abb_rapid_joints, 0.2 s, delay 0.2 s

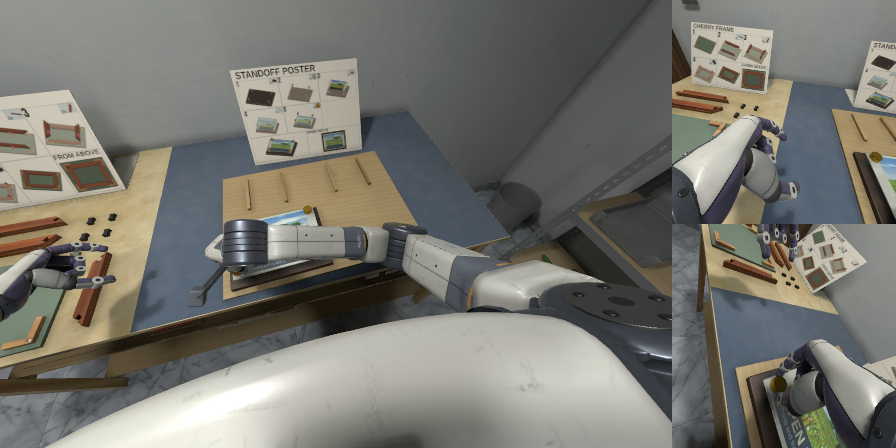R joints 44 3 -72 109 22 -86 40, 390 162 69, 0 1 -100, 70 71 0, 8, tips 9 29 124, 22 62 126, 7 44 68, -10 42 61, -22 41 56. L joints 29 111 -63 125 9 -5 136, 428 401 150, 28 -58 -77, -90 -44 0, 38, tips 11 -9 124, 21 -88 125, 5 -36 72, -9 -34 63, -20 -35 59. Torso joints 705. Base. Head -15 56. Camera 119 -18 584, 54 -14 -83, -26 -97 0
T_ROB_R: MoveAbsJ [44.0,2.5,-72.2,109.4,22.4,-86.0,39.9], vmax, fine, tool0;
T_ROB_R: g_MoveTo 8.5;
T_ROB_R: Set_thumb [8.9,29.5,124.4];
T_ROB_R: Set_index [22.3,61.7,126.3];
T_ROB_R: Set_middle [6.7,44.2,68.3];
T_ROB_R: Set_ring [-9.8,42.0,61.1];
T_ROB_R: Set_little [-21.8,41.0,55.8];
T_ROB_L: MoveAbsJ [28.8,111.0,-63.1,125.5,9.1,-5.1,136.1], vmax, fine, tool0;
T_ROB_L: g_MoveTo 37.7;
T_ROB_L: Set_thumb [11.2,-9.3,124.0];
T_ROB_L: Set_index [21.3,-88.0,125.0];
T_ROB_L: Set_middle [5.3,-35.8,72.0];
T_ROB_L: Set_ring [-9.0,-34.4,63.0];
T_ROB_L: Set_little [-20.3,-35.1,58.7];
Set_torso [705.1];
Set_base [0.0,0.0,0.0];
Set_head [-15.0,56.1];

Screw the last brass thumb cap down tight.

T_ROB_R: MoveAbsJ [44.0,2.5,-72.2,109.5,22.4,-86.2,40.0], vmax, fine, tool0;
T_ROB_R: g_MoveTo 8.7;
T_ROB_R: Set_thumb [16.1,27.2,124.7];
T_ROB_R: Set_index [15.2,63.7,126.2];
T_ROB_R: Set_middle [6.6,44.1,68.4];
T_ROB_R: Set_ring [-9.8,42.0,61.6];
T_ROB_R: Set_little [-21.4,41.0,55.3];
T_ROB_L: MoveAbsJ [28.9,111.0,-63.2,125.5,9.1,-5.1,136.1], vmax, fine, tool0;
T_ROB_L: g_MoveTo 37.2;
T_ROB_L: Set_thumb [11.4,-9.3,123.5];
T_ROB_L: Set_index [21.7,-87.5,125.4];
T_ROB_L: Set_middle [5.4,-35.6,72.4];
T_ROB_L: Set_ring [-9.1,-33.9,63.8];
T_ROB_L: Set_little [-19.7,-35.2,58.6];
Set_base [0.0,0.1,0.0];
